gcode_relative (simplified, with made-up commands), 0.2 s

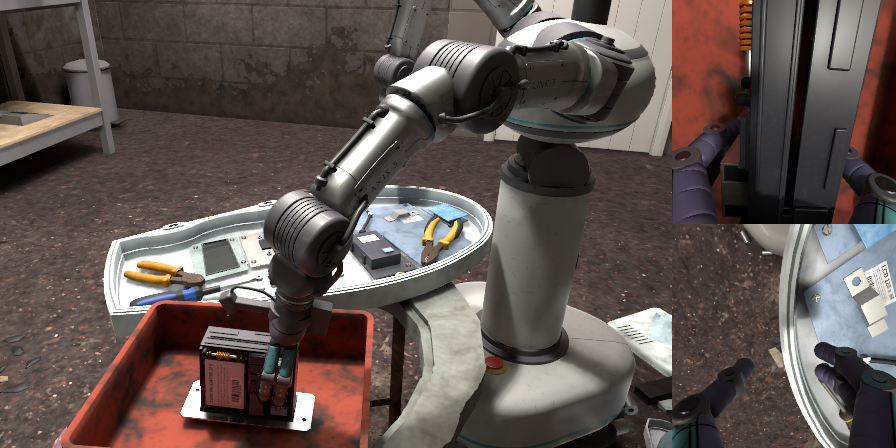R 270 -82 575, 0 0 -100, -13 99 0, 38, tips 0 -25 96, 8 24 97, -8 24 97. L 360 497 546, 21 0 -98, 6 -100 1, 49, tips 0 30 96, 8 -28 97, -8 -31 97. Camera 238 930 940, 12 -89 -44, -99 -14 0

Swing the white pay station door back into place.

T1 G91 G1 X0.0 Y0.0 Z0.0 A0.0 B0.0 C0.0 S37.8
T2 G91 G1 X0.0 Y0.0 Z0.0 A0.0 B0.0 C0.0 S58.7
T2 M100 (middle) 0.0 1.4 -0.3
